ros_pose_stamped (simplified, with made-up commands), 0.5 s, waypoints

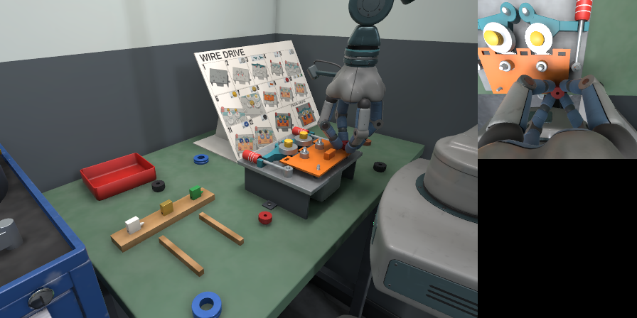R 280 -77 109, 0 0 -100, -79 -61 1, 18, tips 0 -19 156, 19 0 157, 0 19 157, -18 0 157. Base. Camera 133 524 364, 52 -72 -45, -82 -58 -1
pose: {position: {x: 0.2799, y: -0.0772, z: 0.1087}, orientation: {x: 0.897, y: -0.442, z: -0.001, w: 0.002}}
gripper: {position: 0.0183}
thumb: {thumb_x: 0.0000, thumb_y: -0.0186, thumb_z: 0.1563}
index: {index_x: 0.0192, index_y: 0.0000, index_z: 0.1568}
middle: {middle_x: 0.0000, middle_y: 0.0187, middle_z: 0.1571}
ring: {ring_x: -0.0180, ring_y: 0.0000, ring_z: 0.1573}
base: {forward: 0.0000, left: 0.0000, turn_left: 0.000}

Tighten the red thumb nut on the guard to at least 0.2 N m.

pose: {position: {x: 0.2800, y: -0.0771, z: 0.1090}, orientation: {x: 0.941, y: -0.339, z: 0.000, w: 0.002}}
gripper: {position: 0.0259}
thumb: {thumb_x: 0.0000, thumb_y: -0.0233, thumb_z: 0.1567}
index: {index_x: 0.0241, index_y: 0.0000, index_z: 0.1572}
middle: {middle_x: 0.0000, middle_y: 0.0238, middle_z: 0.1574}
ring: {ring_x: -0.0229, ring_y: 0.0000, ring_z: 0.1577}
